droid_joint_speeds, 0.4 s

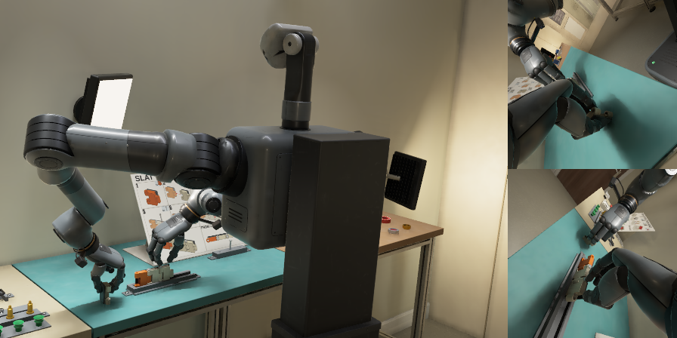R joints 35 23 -58 108 41 -61 -26, 478 108 918, 32 2 -95, -5 100 1, 18, tips 17 29 124, 25 62 124, 6 65 125, -13 40 66. L joints 55 96 -90 121 129 -24 -97, 431 294 882, 31 0 -95, 0 100 0, 13, tips 17 -31 123, 25 -60 125, 6 -61 125, -13 -42 57. Torso joints 728. Camera -1004 782 1504, 82 -53 -19, -53 -84 6

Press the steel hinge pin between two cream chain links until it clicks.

[0.04, 0.02, 0.04, 0.10, 0.03, -0.09, 0.04, 0.75, 0.000, 0.000, 0.000, 0.000, 0.007, 0.002, 0.000, 0.000, 0.000, 0.000, 0.000, 0.000, 0.14, 0.15, 0.08, 0.17, -0.11, -0.21, 0.17, 1.00, 0.000, 0.000, 0.000, 0.000, 0.000, 0.000, 0.000, 0.000, 0.000, 0.000, 0.000, 0.000, 0.000]
